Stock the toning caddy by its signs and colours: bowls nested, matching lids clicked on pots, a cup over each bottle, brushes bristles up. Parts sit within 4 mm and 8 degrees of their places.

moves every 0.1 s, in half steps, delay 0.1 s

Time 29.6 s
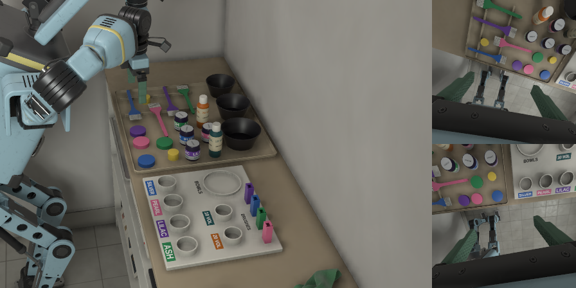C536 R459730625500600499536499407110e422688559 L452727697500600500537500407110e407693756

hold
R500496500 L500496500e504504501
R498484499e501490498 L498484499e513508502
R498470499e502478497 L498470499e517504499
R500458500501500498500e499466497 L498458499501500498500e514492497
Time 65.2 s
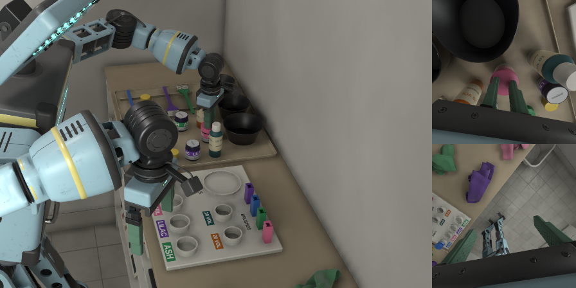C536 R486694446499600500464499407110e419658419 L511785670500600501460501409020e440709685

L498506499
L498498499500500500540
L498496499500500500540
L500496500500500500538
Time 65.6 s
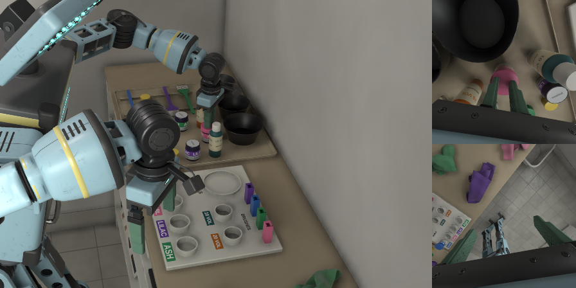C536 R487694447499600499464499407110e418659419 L511785670499600501459500409027e439709686

L500498500
hold
hold
L500504500
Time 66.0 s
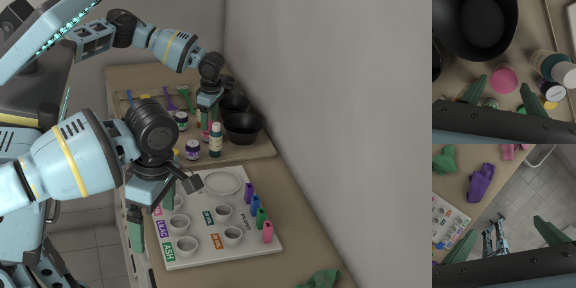C536 R487693447499600499464499407110e418659419 L511784670500600501459500409065e439709686

L500514500
L500524500
L500530500
L500528500
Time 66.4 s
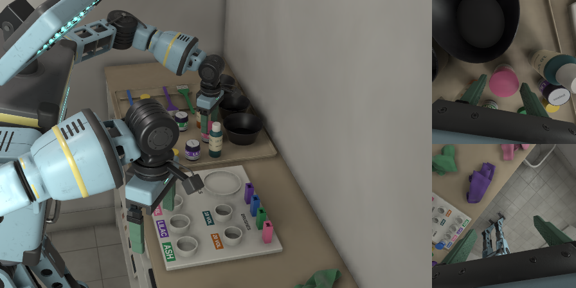C536 R487694447499600499464499407110e418659419 L511788670499600501459500409065e439710685

L500518500
L500510500
hold
hold
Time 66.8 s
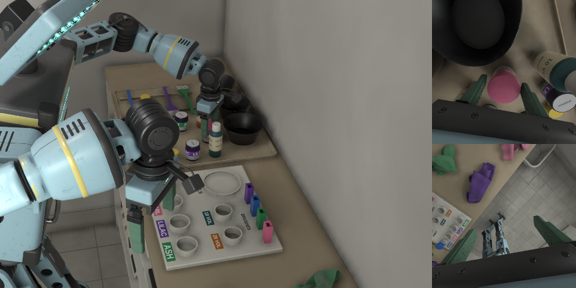C536 R487693447499600499464499407110e418658419 L511791670499600501459500409065e440711685

L500500500500500500460
L500500500500500500460
L500502500500500500460
L500502500500500500490
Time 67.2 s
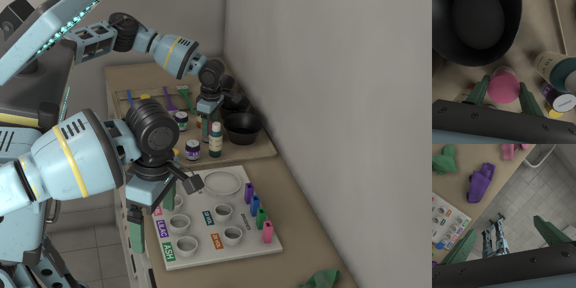C536 R487694447499600499464499407110e418658419 L511791670500600501459500409054e440711685

L500502500500500500490
L500502500500500500490
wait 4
L498474499
L498444499e492472509
L500414500e489462509
L498402499e490464508
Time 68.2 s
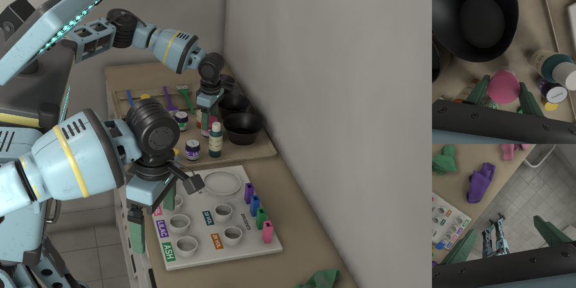C536 R487694447499600499464499407110e418659419 L511783670500600501459501409054e439708686

L500394500e488464507
L499396497e492466504
L496400485e496468502
L489416466e497472501
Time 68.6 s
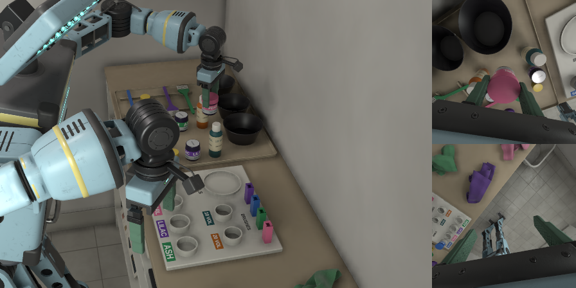C536 R487694447499600499464499407110e418658419 L511760669500600501459501409054e437701687

L483452436e502482497
L475492411e509496494
L473516400e514502493
L473524400e522504488
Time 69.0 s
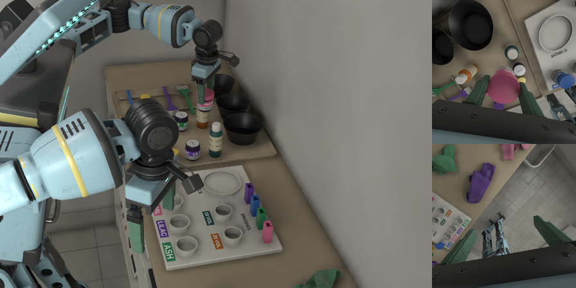C536 R487694447499600499464499407110e418658419 L507752654500600501459501409054e437697687

L473522400e528504483
L473520400e530502479
L471522399
L471522399
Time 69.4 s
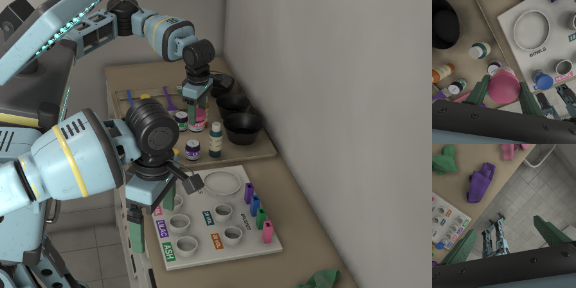C536 R487694447499600499464499407110e418659419 L501757632500600501459501409054e443697684

L473522400
L474522399
L473520400e552502451
L471520399e554502444
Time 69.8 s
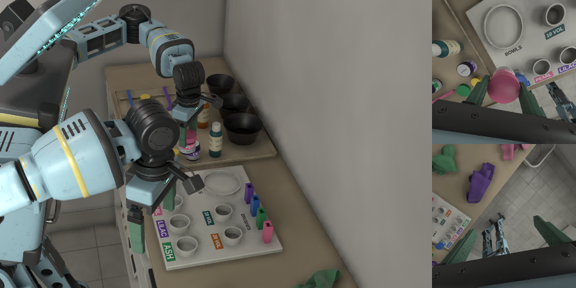C536 R487694447499600499464499407110e418659419 L495762610500600501460501409054e452699676

L471520399e553506439
L472526402e552514433
L478542418e544522438
L483562436
